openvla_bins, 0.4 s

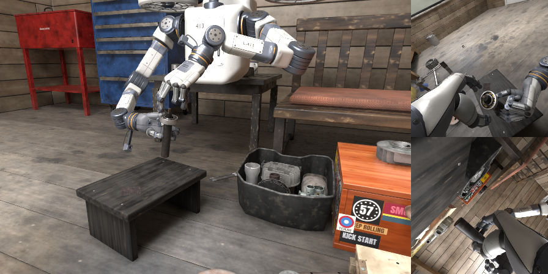R -118 -4 809, 42 25 -87, 90 -3 43, 20, tips 15 29 124, 24 64 125, 6 65 125, -10 43 56, -22 42 51. L -92 -85 767, -17 88 44, 67 -22 71, 65, tips 15 -7 124, 24 -86 125, 6 -86 125, -10 -40 66, -21 -39 60. Camera 497, 0 -96 -28

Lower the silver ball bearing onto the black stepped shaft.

129 135 132 160 138 135 14 128 128 128 128 128 128 128 128 128 128 128 128 128 128 128 186 113 108 128 127 130 173 128 128 128 128 128 128 128 128 128 128 128 128 128 128 128
